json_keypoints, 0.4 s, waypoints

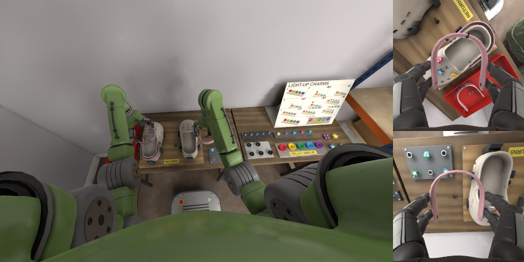R 452 -90 148, 1 0 -100, 3 100 0, 98, tips 19 -59 148, 18 55 147, -18 56 147, -18 -59 146. L 477 258 154, -9 -10 -99, -75 66 0, 99, tips 18 59 147, 18 -57 147, -18 -57 147, -18 58 147. Base. Head -5 60. Camera 99 -5 778, 50 -4 -87, -9 -100 0
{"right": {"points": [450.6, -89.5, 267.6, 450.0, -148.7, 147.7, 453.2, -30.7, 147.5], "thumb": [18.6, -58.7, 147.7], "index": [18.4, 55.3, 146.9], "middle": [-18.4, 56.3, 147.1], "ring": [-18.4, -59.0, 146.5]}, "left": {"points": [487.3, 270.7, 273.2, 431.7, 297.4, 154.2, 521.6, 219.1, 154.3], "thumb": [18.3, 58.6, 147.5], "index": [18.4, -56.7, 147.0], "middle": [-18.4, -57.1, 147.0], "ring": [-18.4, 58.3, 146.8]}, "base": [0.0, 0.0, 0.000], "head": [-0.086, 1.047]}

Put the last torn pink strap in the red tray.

{"right": {"points": [410.0, -2.4, 246.6, 409.3, -54.4, 126.7, 409.8, 48.8, 126.4], "thumb": [18.6, -46.2, 148.9], "index": [18.4, 33.9, 147.3], "middle": [-18.4, 34.9, 147.6], "ring": [-18.4, -34.6, 147.4]}, "left": {"points": [454.0, 396.7, 240.5, 400.1, 393.7, 121.3, 500.3, 364.5, 122.4], "thumb": [18.4, 46.5, 148.4], "index": [18.4, -34.5, 147.8], "middle": [-18.4, -35.6, 147.7], "ring": [-18.4, 36.1, 147.7]}, "base": [-0.2, -0.1, 0.000], "head": [-0.083, 1.046]}
